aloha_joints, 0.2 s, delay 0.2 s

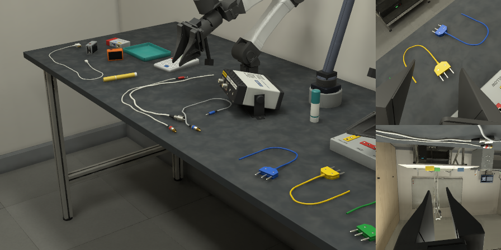R joints -5 -46 155 4 77 -18, 348 -300 931, 91 14 -38, -23 95 -20, 26. L joints -58 -13 144 46 32 66, 292 361 916, 74 -42 -53, -65 -64 -40, 75. Camera 1372 1274 1544, -51 -76 -40, -82 57 -3
[-1.019, -0.234, 2.518, 0.797, 0.557, 1.147, 1.00, -0.084, -0.809, 2.707, 0.076, 1.349, -0.314, 0.35]

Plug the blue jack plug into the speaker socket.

[-1.019, -0.234, 2.518, 0.797, 0.557, 1.147, 1.00, 0.023, -0.465, 2.352, 0.473, 1.349, -0.186, 0.33]
